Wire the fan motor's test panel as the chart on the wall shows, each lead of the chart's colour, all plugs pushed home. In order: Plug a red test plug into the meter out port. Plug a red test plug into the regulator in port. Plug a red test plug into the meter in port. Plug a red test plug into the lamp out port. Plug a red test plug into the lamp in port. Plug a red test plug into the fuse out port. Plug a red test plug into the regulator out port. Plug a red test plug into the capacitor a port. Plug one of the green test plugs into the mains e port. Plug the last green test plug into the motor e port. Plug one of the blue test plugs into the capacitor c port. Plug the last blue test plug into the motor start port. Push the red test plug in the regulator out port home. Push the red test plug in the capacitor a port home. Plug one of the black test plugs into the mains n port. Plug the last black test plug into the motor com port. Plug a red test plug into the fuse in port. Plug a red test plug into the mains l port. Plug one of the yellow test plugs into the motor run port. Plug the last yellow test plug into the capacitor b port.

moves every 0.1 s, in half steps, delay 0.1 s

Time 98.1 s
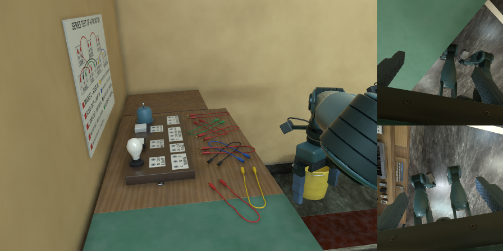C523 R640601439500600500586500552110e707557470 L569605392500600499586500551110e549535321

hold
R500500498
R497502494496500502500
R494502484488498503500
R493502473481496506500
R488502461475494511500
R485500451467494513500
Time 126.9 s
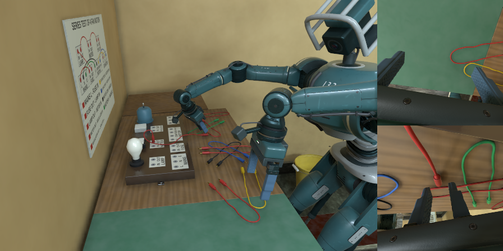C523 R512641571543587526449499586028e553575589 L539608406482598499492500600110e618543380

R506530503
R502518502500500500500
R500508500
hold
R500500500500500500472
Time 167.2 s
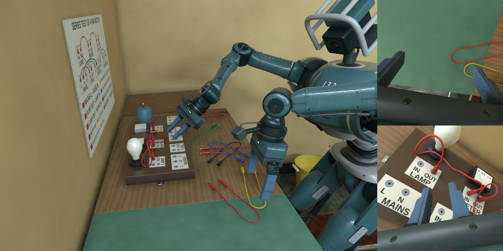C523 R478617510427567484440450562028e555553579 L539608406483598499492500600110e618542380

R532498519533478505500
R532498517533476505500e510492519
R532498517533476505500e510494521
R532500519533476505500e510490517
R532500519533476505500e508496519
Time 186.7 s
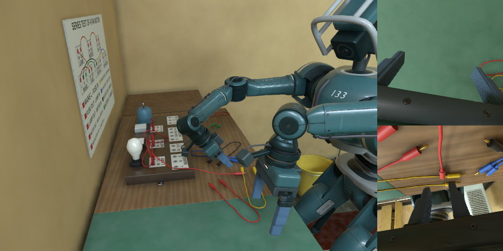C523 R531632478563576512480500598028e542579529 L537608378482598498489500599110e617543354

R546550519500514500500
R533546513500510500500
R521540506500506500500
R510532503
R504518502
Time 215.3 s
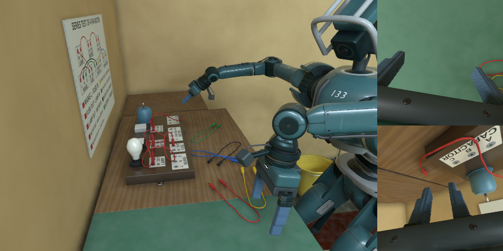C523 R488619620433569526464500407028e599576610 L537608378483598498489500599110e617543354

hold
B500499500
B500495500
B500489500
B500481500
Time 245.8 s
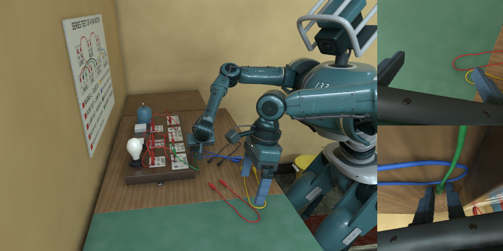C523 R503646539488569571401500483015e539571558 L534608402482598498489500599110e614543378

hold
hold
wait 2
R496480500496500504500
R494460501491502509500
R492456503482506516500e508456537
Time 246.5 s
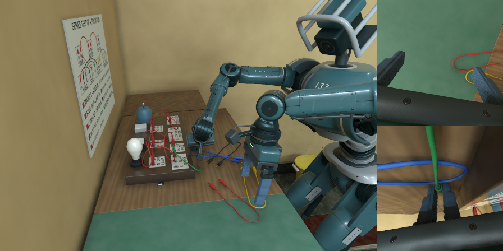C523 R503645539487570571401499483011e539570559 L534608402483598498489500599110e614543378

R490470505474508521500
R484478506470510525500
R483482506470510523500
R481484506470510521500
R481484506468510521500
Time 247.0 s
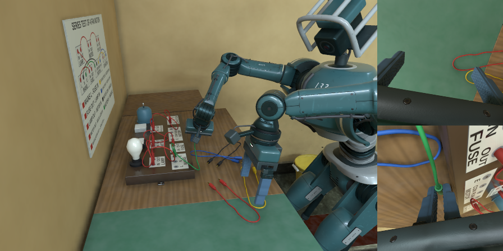C523 R499637540478580555403478493011e542562571 L534608402482598498489500599110e614543378

R481484506468512521500
R481484506468512519500
R479486508466512518500
R479486508466512518500
R479486508465514516500
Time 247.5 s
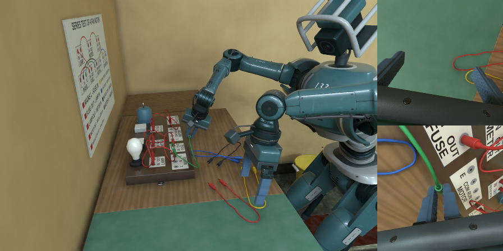C523 R494633542467588533408461512011e546561586 L534608402482598498489500599110e614543378

R479486506465512514500e523500548
R479486508465512512500e525504550
R479486508465512512500e525510548
R479488508463514510500
R479488506463514510500
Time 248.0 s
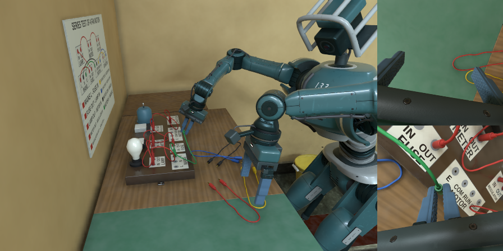C523 R489629544459591509416458535011e552562599 L534608402482598498489500599110e614543378

R479488508463514508500
R479488508462512506500
R477488508462512504500
R477490508462512504500
R477490508462512502500
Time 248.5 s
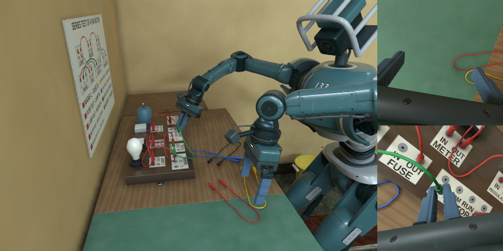C523 R483626546453587485424469557011e558568609 L534608402482598498489500599110e614543378

R477490508462510500500
R477490508462510500500
R479496508464510500500e516514516
R484510506468508499500e511518513
R490522503476506498500
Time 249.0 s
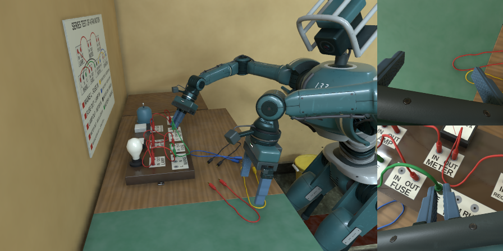C523 R477624548450578462431491572011e563573615 L534608402482598498489500599110e614543378

R496520502
hold
R502500500500500500500
hold
hold
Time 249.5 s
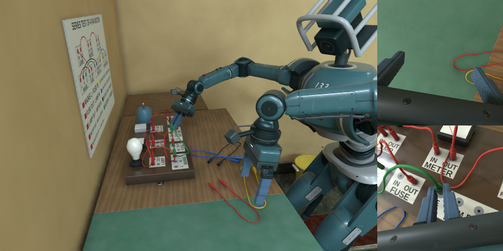C523 R476627548449573455433499574011e564576616 L534608402483598498489500599110e614543378

R501508494
R501514490
R501518492
R500516496
hold
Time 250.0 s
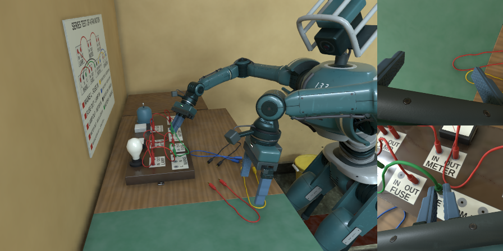C523 R476629547449573455433499574011e563577616 L534608402483598498489500599110e614543378

hold
hold
R500502502
R500506504
R500508502
R500510500
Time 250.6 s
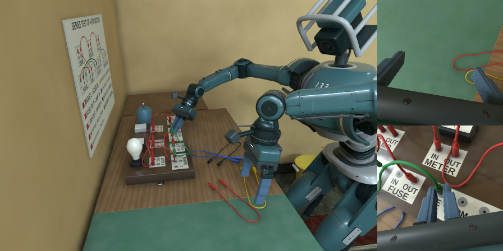C523 R476631547449573455433499574011e563577616 L534608402482598498489500599110e614543378

R500510500
R500512500
hold
R502506502500500498500
hold
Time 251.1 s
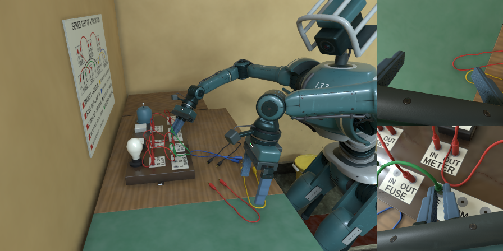C523 R476633547449573455433499574011e563578616 L534608402482598498489500599110e614543378

hold
R502516502
R502526502
R502534502
R502534502
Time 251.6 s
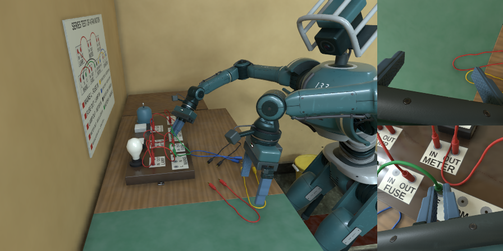C523 R476634547449573454433500574011e563579616 L534608402482598498489500599110e614543378

R502536502
R502532502
hold
hold
R502518502
R504508502
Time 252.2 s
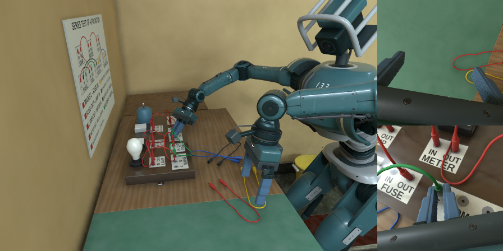C523 R476636547448572453433499574011e563580616 L535608402482598498489500599110e614543378

R502502502
R502498502
R502496502
hold
hold
R504496502500500500517
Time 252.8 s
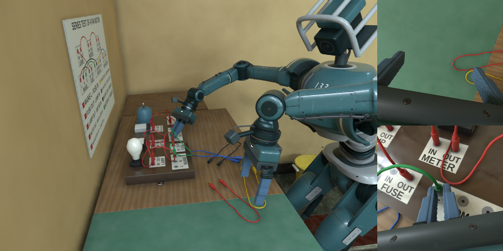C523 R476636547449573454433500574011e563580615 L534608402483598498489500599110e614543378

hold
hold
hold
hold
hold
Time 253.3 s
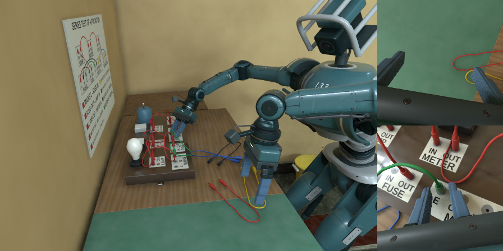C523 R476635547449573454433500574028e563580616 L534608402482598498489500599110e614543378

R516478514
R531454529500500498500e533476527
R538438538501502488500
R540440532499504474500
R536442522498506466500
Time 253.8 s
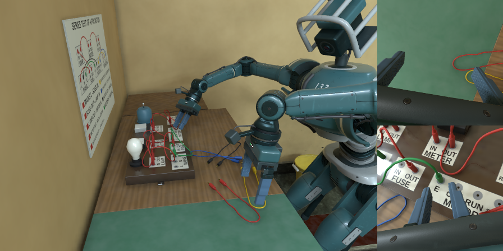C523 R482626553453576455434503575028e569576620 L534608402482598498489500599110e614543378

R533444511498508462500
R537458488500508460500
R543474465502508460500
R548488455504510461500
R549492453506510461500
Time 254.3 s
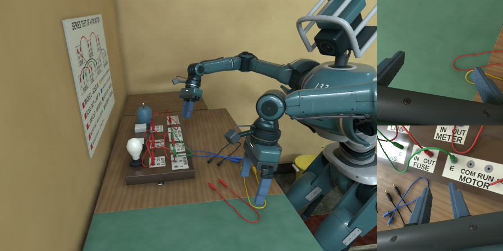C523 R493615551478588457444524579028e567570618 L534608402482598498489500599110e614543378

R550496455506510461500e470474467
R548498455506510463500
R550500455508512463500
R552502454510512463500
R550500455510512463500
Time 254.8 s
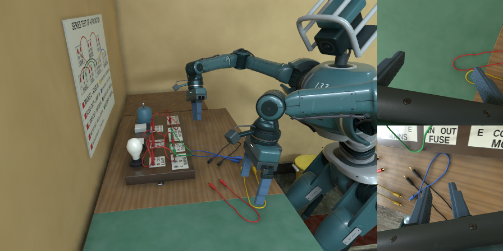C523 R506614539504593464463535586028e560565610 L534608402483598498489500599110e614543378

R550500455510510465500
R550500455512510465500
R550502455514510464500
R550504455516510464500
R550506455517510466500e473492449
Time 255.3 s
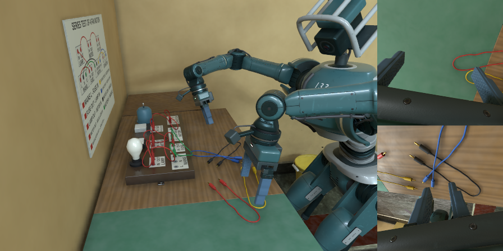C523 R519614527531591474483533593028e552563599 L534608402483598498489500599110e614543378

R550510455519510466500
R548514455519510468500
R546526459521510468500
R540534464521508468500
R531548473523508469500
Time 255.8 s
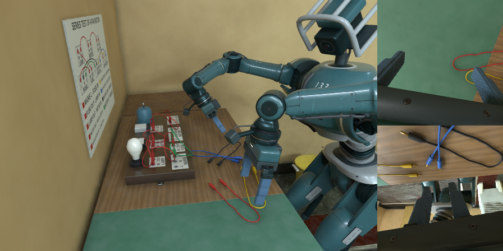C523 R531619516556582485499518598028e545563586 L534608402483598498489500599110e614542378

R520556482523508471500
R513558489520506476500e485536453
R507550493514504480500
R504530498
R502510500502500498500
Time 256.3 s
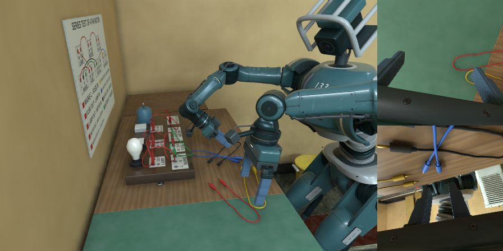C523 R535632512572569495506501600028e540572573 L534608402483598498489500599110e614543378

hold
hold
R522522500500506500500
R542544498500512500500
R546554499502512500500
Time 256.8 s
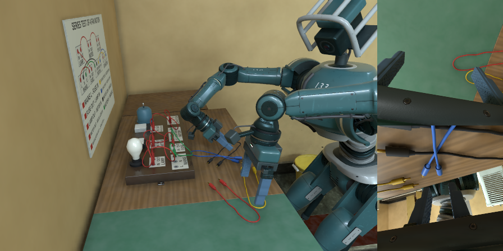C523 R538635512572569493509500600028e540574573 L534608402482598498489500599110e614543378

R534548498502508500500
R522542498500504500500e500514504
R510532499
R504520498
R502518498502502502473
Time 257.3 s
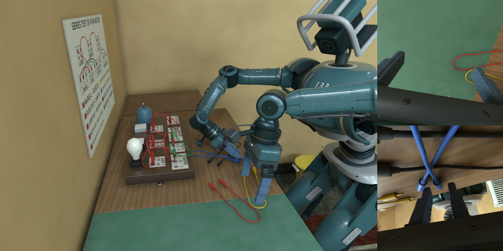C523 R545644513572569490513500599027e541578577 L535608402482598498489500599110e614542378

hold
hold
hold
hold
hold
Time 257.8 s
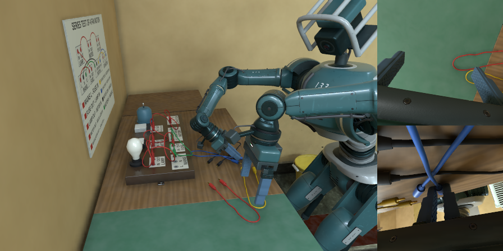C523 R545646512571570490514499599011e541579577 L534608402483598498489500599110e614542378

hold
hold
R498470504498500502500
R499440512499498506500
R495418531498498516500
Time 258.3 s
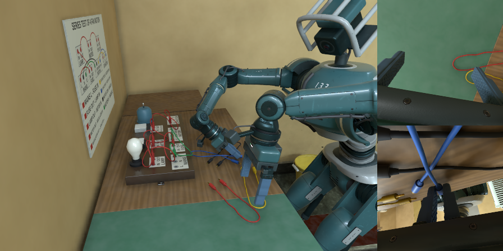C523 R545642513570570490514500599011e541578578 L534608402483598498489500599110e614542378

R493414553497498524500e531432569
R491416571497500528500e545430584
R494422581497498528500e555440587
R493432587497498528500e561458586
R494438593499498528500e569468585
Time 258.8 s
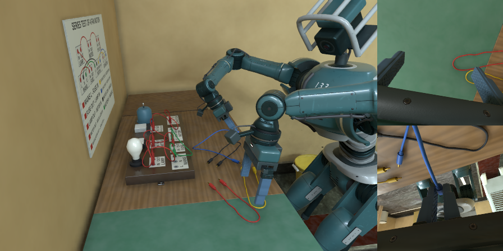C523 R543621529552584488512506599011e550562596 L534608402483598498489500599110e614543378

R494446597499498528500e573480581
R492450601499496528500
R493454605499496528500
R495456607501496528500
R495456607501498528500
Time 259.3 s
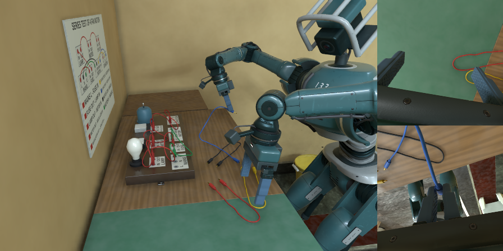C523 R541608554529595487508511599011e570558618 L534608402483598498489500599110e614543378

R493458607501498530500
R489460608501496530500
R481466609501496530500
R460482603503496530500
R437502591503498530500
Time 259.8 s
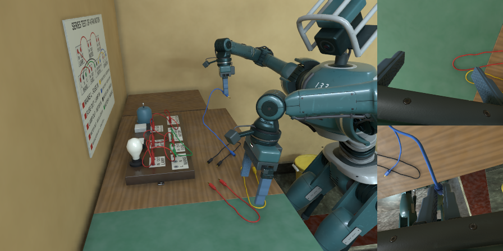C523 R538598582502599487502513599011e591567632 L534608402482598498489500599110e614543378

R414526565503498530500
R399546539503496532500
R395558519504496534500e487500495
R393562511504498534500e481498494
R391556515504498534500e477496492
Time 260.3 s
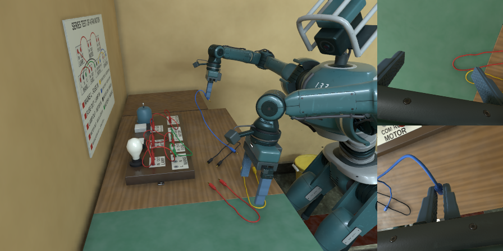C523 R515607594476596488496511599011e594571633 L534608402483598498489500599110e614543378

R390550523503496532500e473498491
R391540537504496534500e475498491
R392532547505498534500
R396520559505498534500
R398514565505498532500
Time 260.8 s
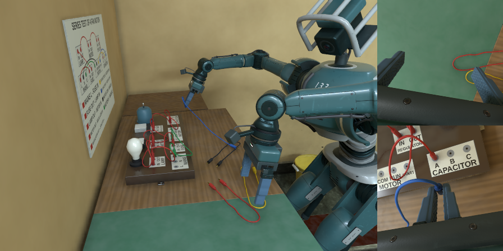C523 R488618602450586490491506599011e588571631 L534608402482598498489500599110e614542378

R406516566505498532500
R418524559505498530500
R444536540504500522500
R472544521503500512500
R490532505503500506500
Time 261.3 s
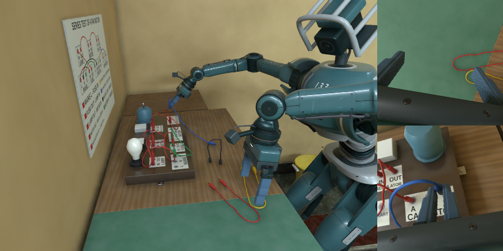C523 R469624616432573492489501599011e580573628 L534608402483598498489500599110e614543378

hold
hold
hold
hold
R498510500
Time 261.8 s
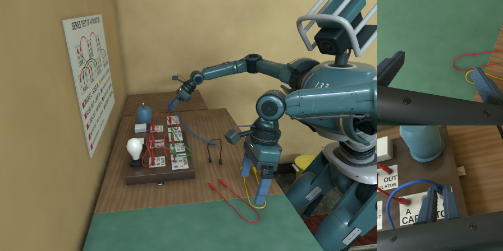C523 R468627616431572493489500599011e580574627 L534608402482598498489500599110e614543378

R498518500
R498522500
R498518500
R500512500
hold
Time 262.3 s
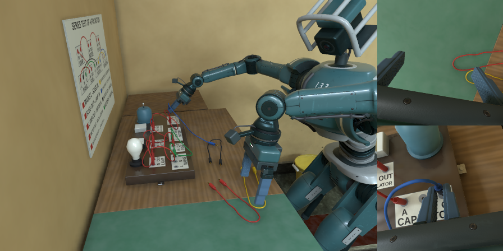C523 R468631616431572493489500599011e579575627 L534608402483598498489500599110e614543378

hold
hold
R500502500
R500504500
R500506500
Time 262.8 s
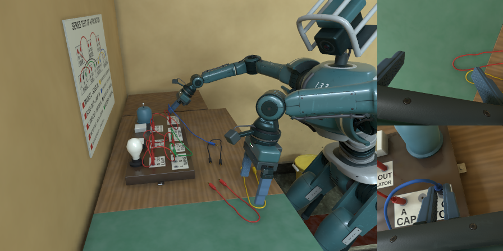C523 R468631616431572493489500599011e579576627 L534608402483598498489500599110e614543378

R500508500
R500510500
R500510500
R500508500
hold
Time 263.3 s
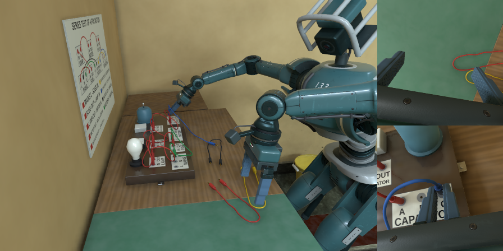C523 R468633616431572493489500599011e579576627 L534608402482598498489500599110e614542378

hold
R500516500e496496496
R500526500
R500532500
R502532500
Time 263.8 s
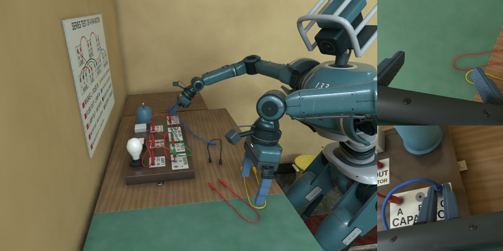C523 R468635616430571493489499599011e578576627 L535608402482598498489500599110e614543378

R502536500
R500534500
hold
hold
R502518500
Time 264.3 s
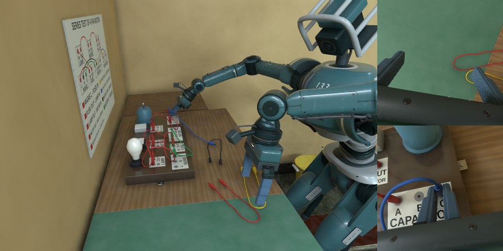C523 R468636616429570493489500599011e578576627 L535608402482598498489500599110e614543378

R502506500
R502500500
R502496500
hold
hold
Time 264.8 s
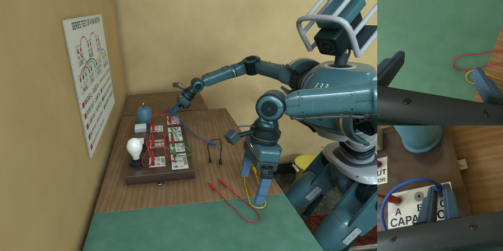C523 R468636616431572493489500599011e578576627 L534608402483598498489500599110e614543378

R502496500500500498517
hold
R500496500500500500500
hold
hold
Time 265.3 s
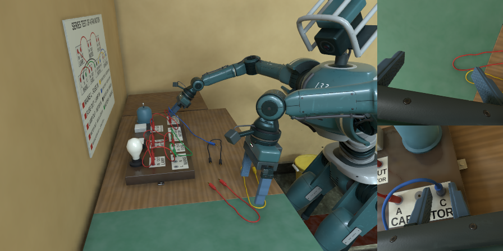C523 R468635616431572493489500599028e578576627 L534608402482598498489500599110e614543378

hold
R522478502
R545456505498500498500
R555440508491502491500
R555440504484504482500
R546440493479506472500
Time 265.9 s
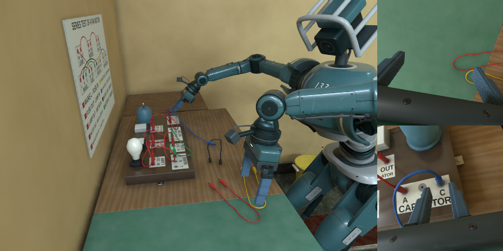C523 R475628617433573491490502599028e586575630 L534608402482598498489500599110e614543378

R539444484479508468500
R530458463478508466500
R528476445478508466500e474476487
R529488435478510466500e470476485
R531494432480510466500e472480485
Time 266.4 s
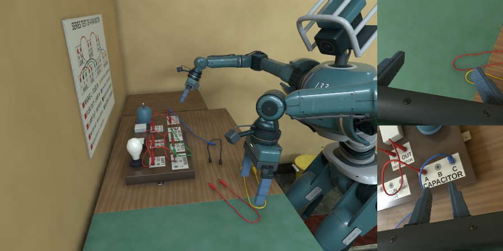C523 R485616610453586480499522598028e585571630 L534608402483598498489500599110e614543378

R531498432482510464500
R529498433484510463500
R529500433484510465500
R531500432486510465500
R531502434486510463500
